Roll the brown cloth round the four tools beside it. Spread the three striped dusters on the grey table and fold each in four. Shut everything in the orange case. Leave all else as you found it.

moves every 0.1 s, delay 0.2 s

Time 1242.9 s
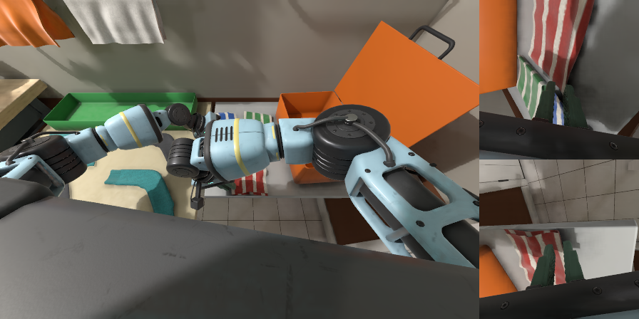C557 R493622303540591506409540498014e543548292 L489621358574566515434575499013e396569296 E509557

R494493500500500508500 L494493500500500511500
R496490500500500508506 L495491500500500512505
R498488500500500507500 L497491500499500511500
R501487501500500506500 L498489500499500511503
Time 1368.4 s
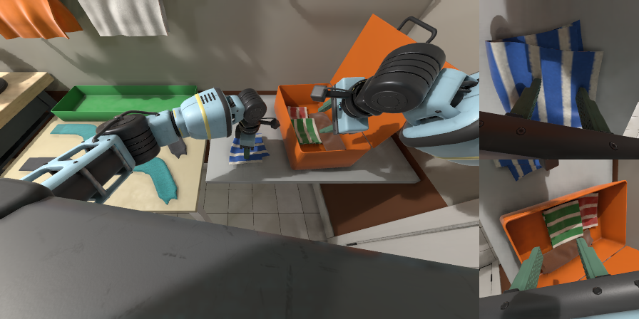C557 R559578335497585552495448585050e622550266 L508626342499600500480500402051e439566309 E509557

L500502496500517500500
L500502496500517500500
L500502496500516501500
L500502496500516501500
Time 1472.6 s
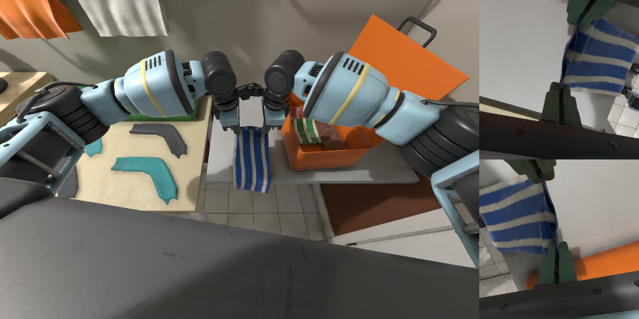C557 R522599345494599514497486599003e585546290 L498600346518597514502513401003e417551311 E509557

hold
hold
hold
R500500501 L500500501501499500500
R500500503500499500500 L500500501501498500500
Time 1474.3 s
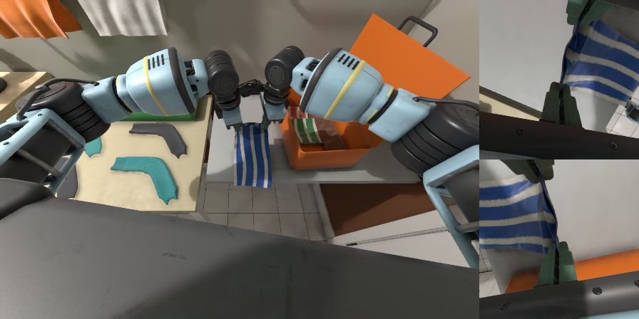C557 R522599351492599514486485598003e582546291 L498599348516597518515516402003e418550311 E509557

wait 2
R500501500501500500500 L500502500501500500500
R500503500 L500503500
R500506499502501500500 L500506500502502501500
R500507498504502500500 L500507500503503501500
R501506495505502500500 L501506496504503500500
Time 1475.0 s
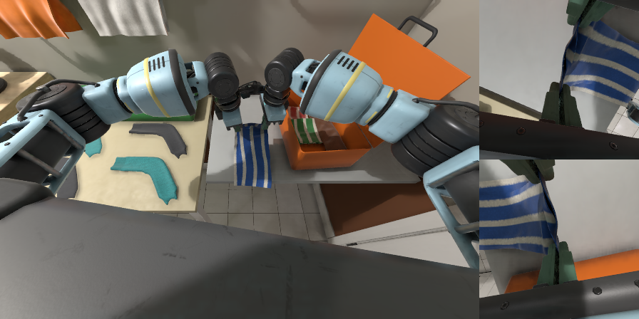C557 R522601351492598516486483598003e583547291 L498601349515597520514518403003e418550311 E509557

R501504491506503501500 L501504492505502500500
R500501486506503501500 L500502488506503501500
R501499483506503500500 L500499486506503501500
R501498483507503500500 L500498485507503501500
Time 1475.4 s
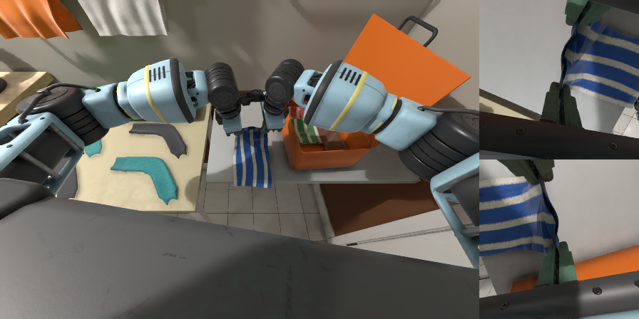C557 R522603347492597525490475596003e588549289 L498603345516595526509525404003e416552310 E509557

R500499483507503501500 L500500485507503500500
R500501483508503501500e513500494 L500501485508503500500
R500502483509504500500 L500502485509503500500
R500502483509504500500 L500503486509503501500
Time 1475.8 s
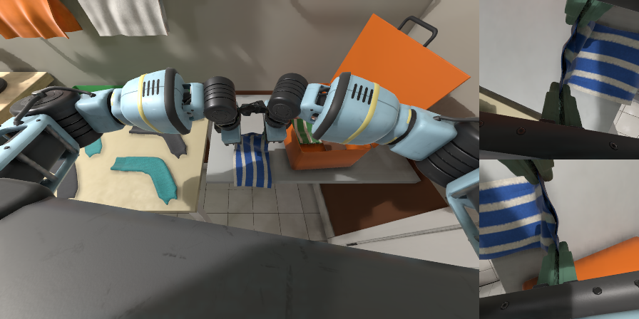C557 R522603339492593535495464593003e595549286 L498602339517592536505536407003e413552310 E509557

R501504483509503500500 L500504485509503501500
R501504484510503500500 L501504485509503500500
R501504484510503500500 L501504486509503500500
R500504485509503500500 L500505487509503500500
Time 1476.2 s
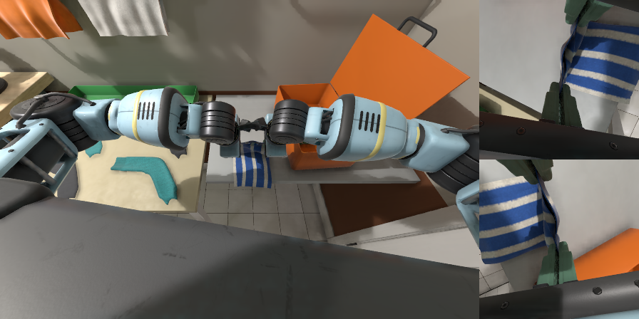C557 R522604332494587548500452588003e599552283 L498604332518586547500548412003e412555309 E509557

R500505486509503499500 L500505488509503500500
R501507487508502499500 L500507489508502500500
R500507488508502500500 L501507490508502500500
R500508489508502500500 L501507490508502500500
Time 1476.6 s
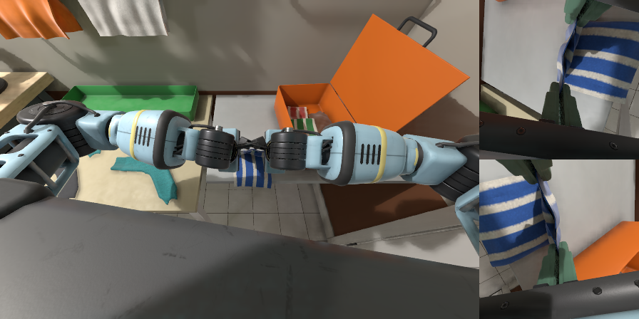C557 R523606325496580559503441580003e600556282 L499606327520579557497559419003e412558308 E509557

R500508489508502499500 L500508490508502500500
R500507490507502499500 L500508490507501500500
R500506490507501499500 L500507491507501500500e504506499
R500505492505501499500 L500505493505501499500
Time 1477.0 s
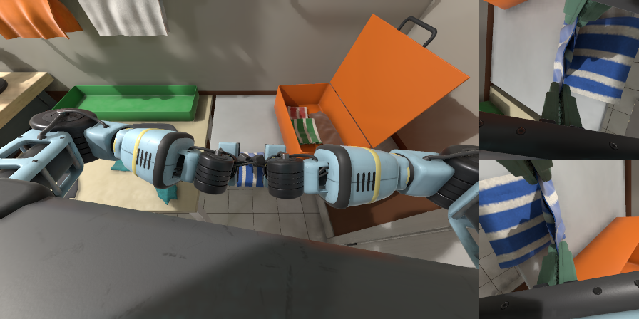C557 R523609321499573568505432573003e599560281 L499609323522572565495568427003e413562307 E509557

R500503495504501500500 L500503496503501499500
R500502498 L500502498
hold
hold
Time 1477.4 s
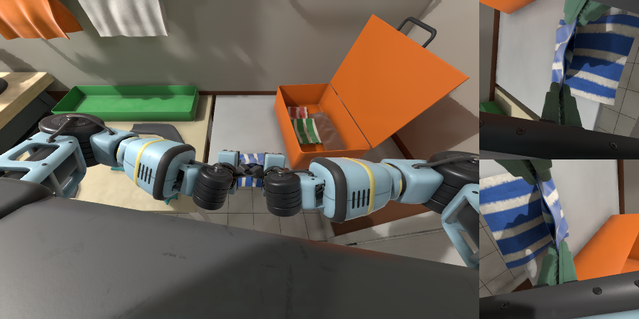C557 R523611318500569572505428569003e599563280 L499611321524569569495572430003e414564307 E509557

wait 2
R500501499501500500500 L500501499501500500500
R500503497502500500500 L500503498503500500500
R500505494503501500500 L500505495504501500500
R500506493505501499500 L500507493505501500500
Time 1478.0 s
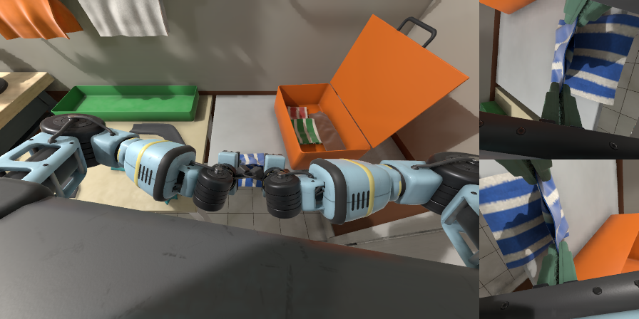C557 R523612318500568573505427568003e599564280 L499612320524567570495573432003e414564306 E509557

R500507492506501499500 L500508493506501500500
R500508491506501500500 L500508493506501500500
R500508491505501500500 L500507493505501500500
R500507492505501499500 L500507493505501500500
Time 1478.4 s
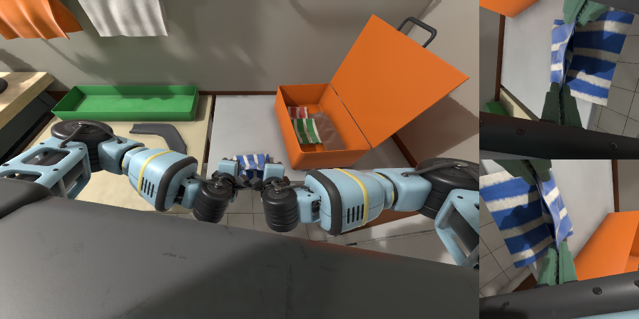C557 R523615314501563578506422562003e597568279 L499615317525562575494578438003e415568305 E509557

R500506493504501499500 L500507494505501499500
R500506494504501500500 L500507494504501499500
R500506494504501500500 L500506495504501500500
R500506494503501499500 L500506495503501500500
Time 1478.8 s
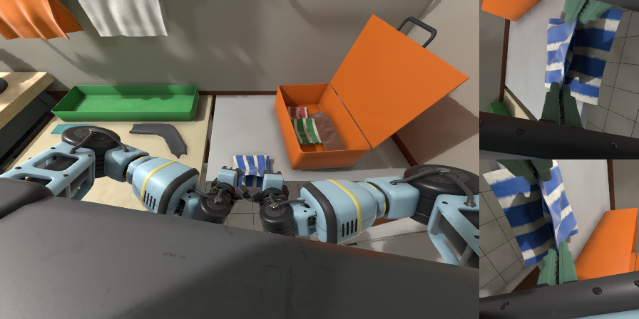C557 R523618311503558582506418557003e596572278 L499618314527556578494582443003e416572304 E509557

R500506495503501499500 L500506495502501500500
R500506496e497503501 L500505496502500500500
R500505496 L500505497
R500504497 L500504498e502501501
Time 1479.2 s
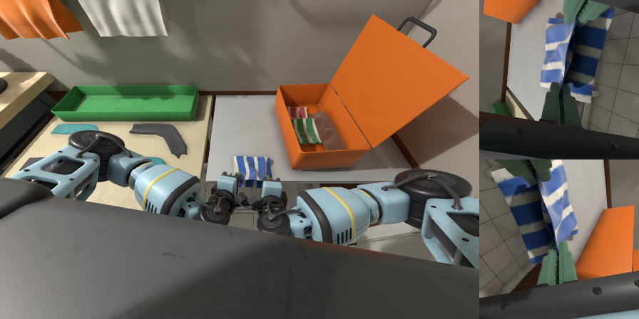C557 R523620309504554584506416554003e594574277 L499620312527553580493584446003e417574303 E509557

R500503498 L500503498e502499501
R500502499 L500502499
R500501499
L500501500
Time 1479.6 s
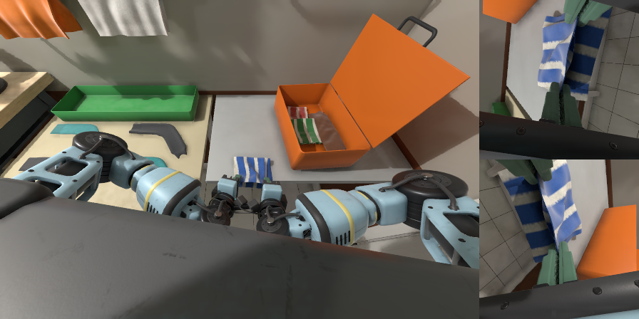C557 R523621308504554584506416554003e593575277 L499621312527553580493584447003e418575303 E509557

hold
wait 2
L500500499
R500500499 L500500498
R500501498 L500500497
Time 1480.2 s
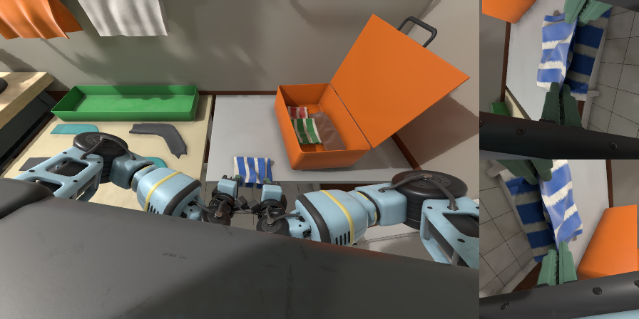C557 R523622308504554584506416554003e593575277 L499622311527553580493584447003e418575303 E509557

R500501497501500501500 L500500497500501499500
L501501498
R500500499 L500501499
L500500499
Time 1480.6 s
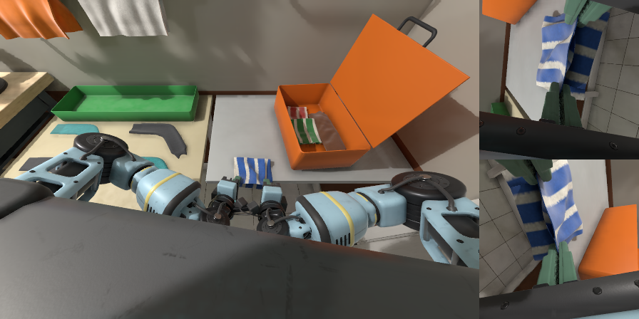C557 R523622307504554584507416553003e594575277 L499622310528553580494584447003e418575303 E509557

hold
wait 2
L500500500499500500511
L500499500
L500498500499500500500
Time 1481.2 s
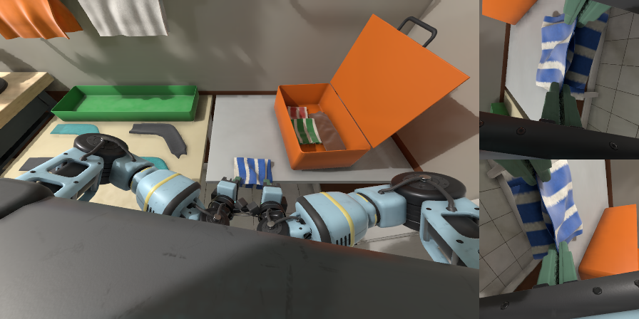C557 R523622307504554584507416553003e593576277 L499622310528553580494584446003e418575302 E509557

hold
L500499500499500500500
L500499499498500501500
L499499496496500501500
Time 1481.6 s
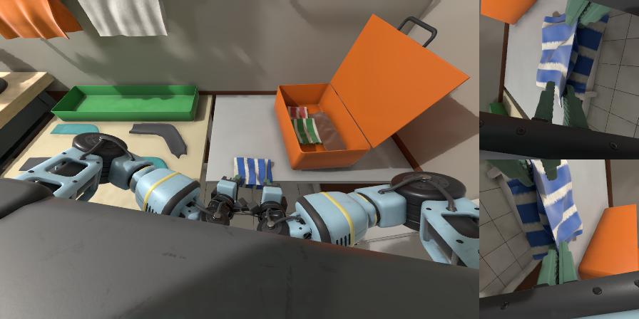C557 R523622307504554584507416553003e593576277 L499621310528554579494583445014e418575303 E509557

L499498492495500501500
L498497491494500501500
L498495491492500501504
L498492492491499501500
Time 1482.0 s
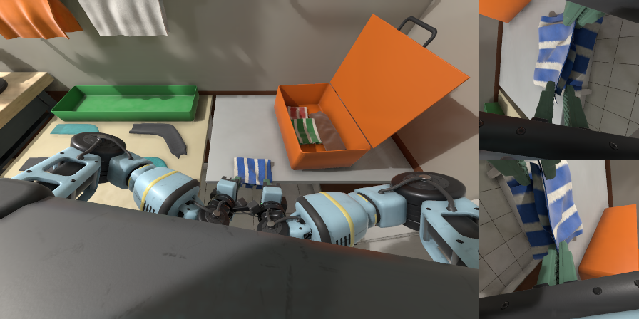C557 R523622307504554584507416553003e593576277 L499620307527560575492579439014e417575303 E509557

L498489494490497500503e499492504
L497487497488495500500
L498486500487494500503
L499486503486493500500
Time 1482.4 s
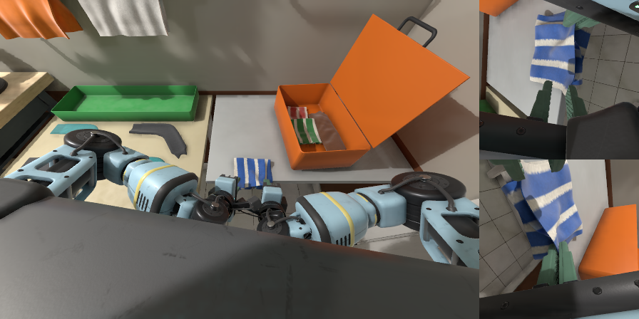C557 R523622307504554584507416553003e593576277 L497616305524571566495569428021e416572304 E509557

L499488506486494501500
L501492511485496502500
L504497516485497502503
L506499519484498502500
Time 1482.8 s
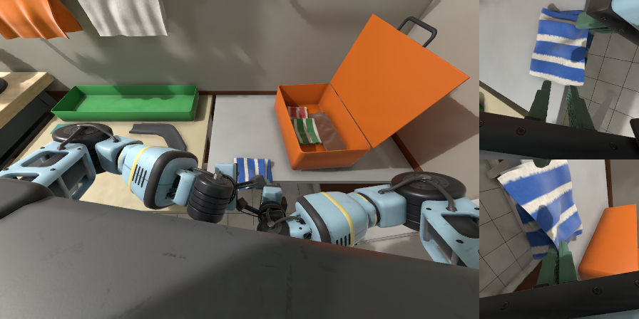C557 R523622307504554584507416553003e593576277 L497611307518584551500552415024e415568306 E509557

L506500520484498503500
L506500520485499503500
L506502519485499503503e508491505
L507506516485499503500
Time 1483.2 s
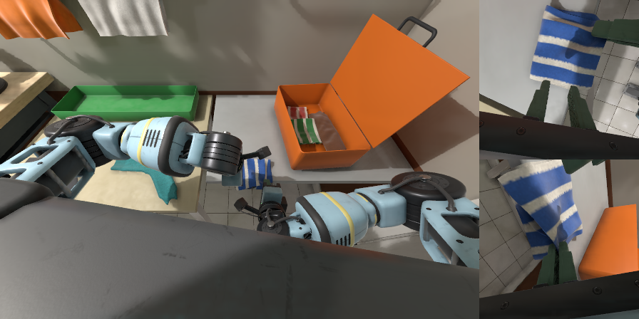C557 R523622307504554584507416553003e593576277 L500611316513594531501531405027e417564307 E509557

L508510515485499504500
L508515512486499504500
L508515510488500504500
L506514507491500504500
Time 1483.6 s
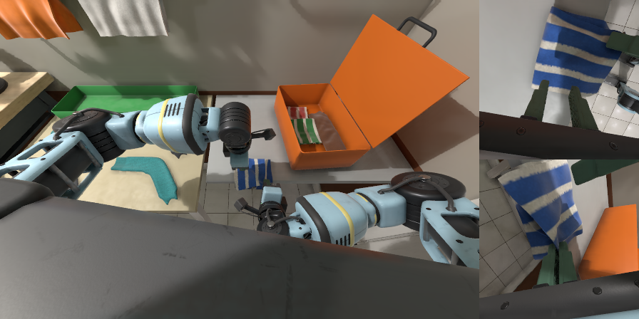C557 R523622307504554584507416553003e593576277 L503615322507599509502509400030e423563309 E509557

L503513504495500503500
L501513502499500503500
L500511500500500502500
L500508500
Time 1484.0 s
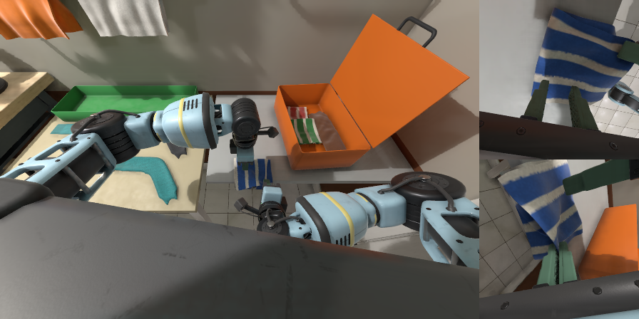C557 R523622307504554584507416553003e593576277 L505621324502600500501500400030e429565309 E509557

L500506500500500501500
hold
L500501500
hold
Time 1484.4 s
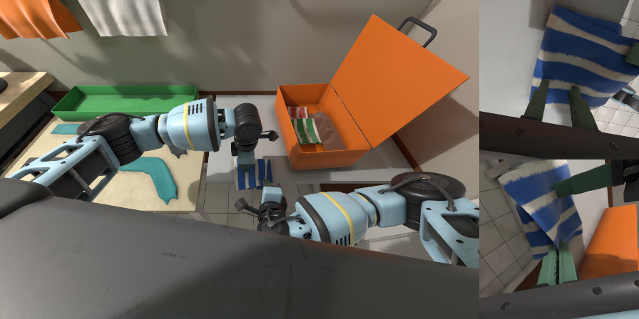C557 R523622307504554584507416553003e593576277 L505624325500600500501500400030e430566309 E509557

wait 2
L500501500
L500502500
L500502500
hold
L500501500
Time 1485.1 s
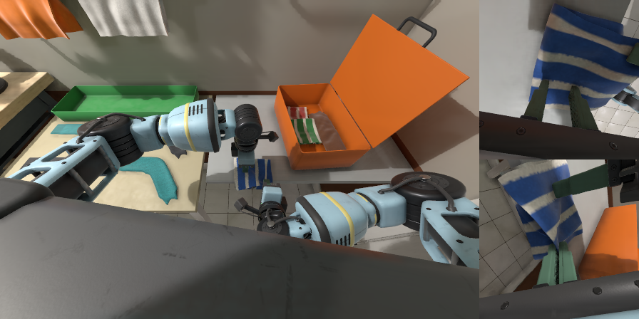C557 R523622307504554584507416553003e593576277 L505625325500600500502500400030e430567309 E509557

L500502500
L500502500
hold
hold
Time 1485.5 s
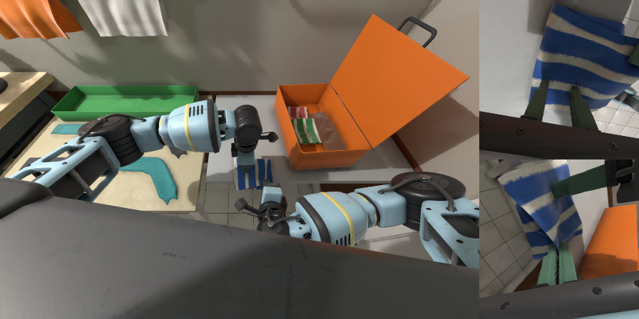C557 R523622307504554584507416553003e593576277 L505625325500600500501500400030e430567308 E509557

R500500499499500500511
hold
R500499500499500500500
R500498500
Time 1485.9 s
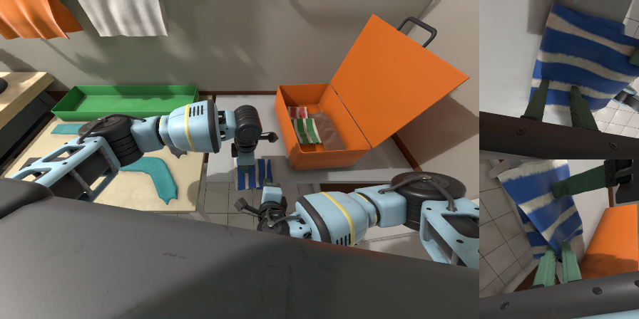C557 R523622307504554584507416554014e594576277 L505625325500600500501500400030e430567308 E509557

R500498500499500500500
R500499499498500500500
R500499496498500500500
R501499494497500500503
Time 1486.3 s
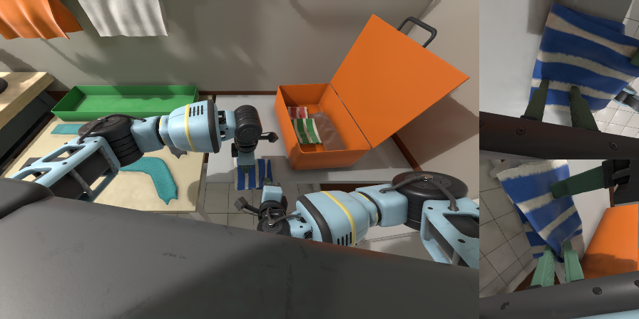C557 R523621306504556583507417556014e594575277 L505625325500600500501500400030e430567308 E509557

R501499491496499500500
R500498490497499501504
R500498489499499500500
R498499489501499499512
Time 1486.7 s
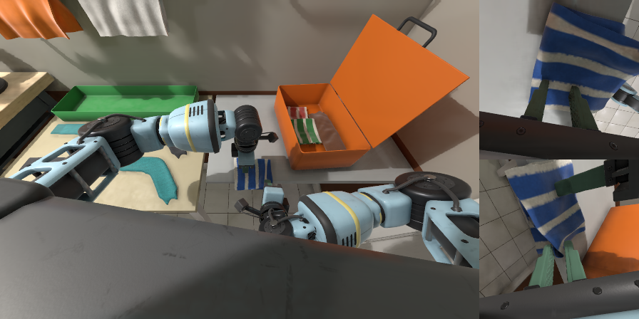C557 R523621303503560580507420560021e595575276 L505625325500600500501500400030e430567308 E509557

R494501489505499499500
R491504491509499498513
R488507493512499497500
R486508495512499497509
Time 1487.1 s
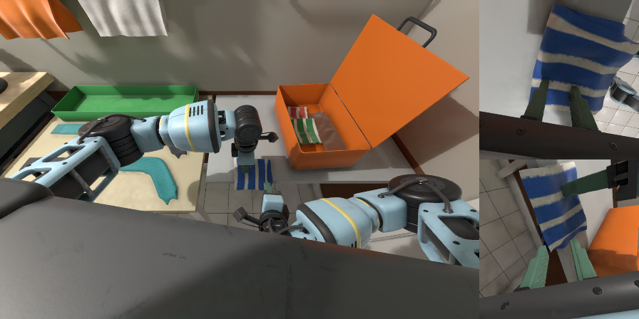C557 R521621299502554584504416554046e591578276 L505625325500600500501500400030e430567308 E509557

R485509498510498498500e484520493
R486510500509498499503e490522488
R490508501506499500500e494517489
R493505501504499500500e497510492 L500500500
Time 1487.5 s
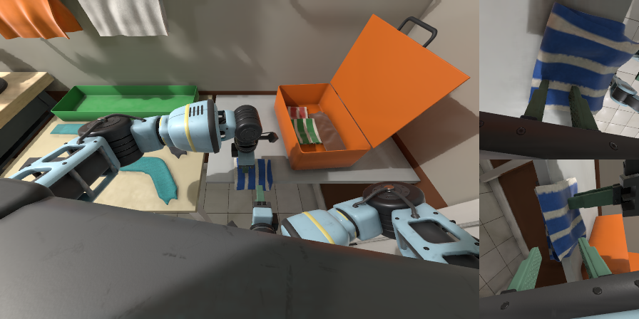C557 R515625297502540592501408540058e584586273 L505625324500600500501500400030e430567308 E509557

R496503501502499500500e499505496
hold
hold
hold
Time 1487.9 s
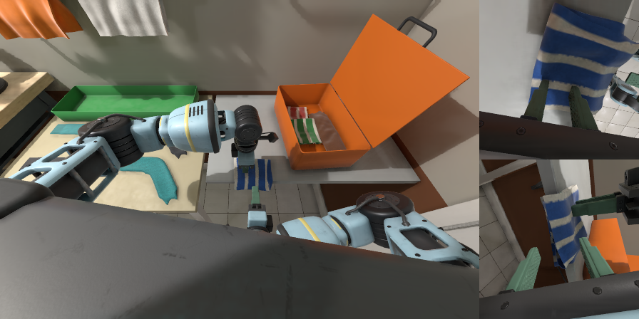C557 R513626298501536593500407536058e583589271 L505625324500600500501500400030e430567308 E509557

hold
L500501500
L500502500
L500502500
L500502500
L500502500
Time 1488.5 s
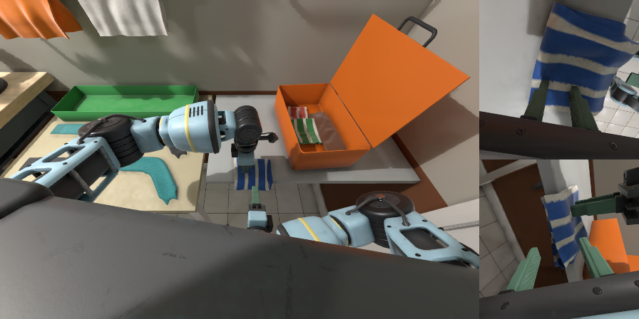C557 R513626298501537593500407537058e583589271 L505626325500600500501500400031e430567308 E509557

L500502500
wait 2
L500502502500499500500
L500502503500498500500
L500501503
L500501503500499500500
L500502504500499500500
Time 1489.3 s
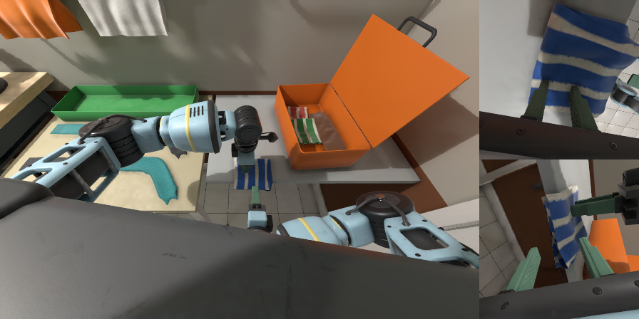C557 R513626298501536593500407536058e583589272 L505626325500600500503500400030e430567308 E509557

L500501504500498500500
L499501504
L499502503500499500500
hold
